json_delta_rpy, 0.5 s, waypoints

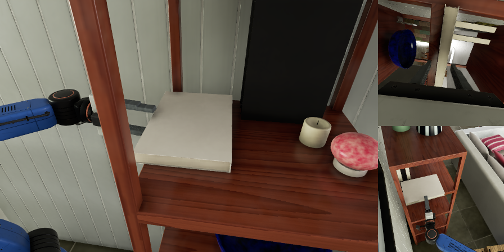R 488 -497 1157, 6 -100 0, 0 0 100, 64. Camera 16 -781 1500, 78 29 -55, 34 -94 -1

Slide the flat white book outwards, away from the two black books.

{"arm": {"position": {"x": 1.2, "y": -8.6, "z": 2.3}, "rotation": {"roll": -0.4, "pitch": 0.1, "yaw": 0.0}, "grip": 0.30}}
